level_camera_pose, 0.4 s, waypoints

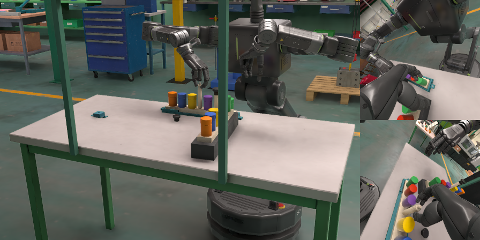R 74 492 1836, -1 100 0, 73 1 -69, 25, tips 15 27 124, 24 66 126, 6 67 125, -10 40 65, -21 39 59. L 290 429 1711, 0 100 0, 41 0 -91, 60, tips 15 -9 125, 24 -84 125, 6 -84 125, -10 -40 66, -22 -39 59. Base. Camera 632, -1 34 94, 100 3 0
R518623709499600500573501431025t500500500i500500500m500500500r500500500l500500500 L572607678500600500541500409060t500500500i500500500m500500500r500500500l500500500 B500500500

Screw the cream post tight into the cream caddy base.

R518623709499600500599501511025r500500501 L572607677500600500541500409060r500500499l501500500
